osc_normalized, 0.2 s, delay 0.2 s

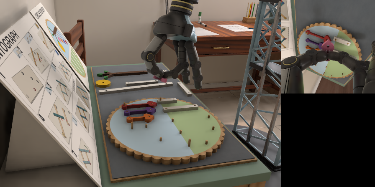R 611 249 867, 28 13 -95, -95 -10 -30, 0, tips 0 -12 158, 30 110 168, 0 9 160, -30 109 169. Camera 882 869 1123, -29 -86 -42, -95 31 2

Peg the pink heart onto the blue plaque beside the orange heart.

[0.077, 0.082, -0.004, 0.106, 0.050, -0.341, 1.00, 0.000, 0.000, 0.000, 0.000, 0.000, 0.000, 0.000, 0.000, 0.000, 0.000, 0.000, 0.000]
